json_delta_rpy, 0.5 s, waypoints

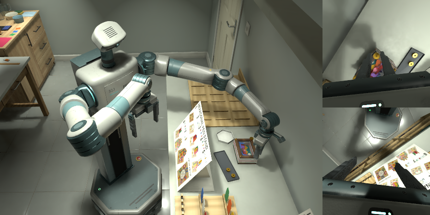R 360 -45 336, 0 0 -100, 0 100 0, 128. L 769 393 79, 0 0 -100, 5 -100 0, 29. Base. Camera 1036 -586 1227, -54 52 -67, 71 71 -3

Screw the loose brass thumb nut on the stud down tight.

{"right": {"position": {"x": -0.2, "y": 0.0, "z": 0.1}, "rotation": {"roll": 0.1, "pitch": 0.0, "yaw": 0.0}}, "left": {"position": {"x": -1.0, "y": -0.1, "z": 1.8}, "rotation": {"roll": 0.3, "pitch": -0.2, "yaw": 70.6}}}
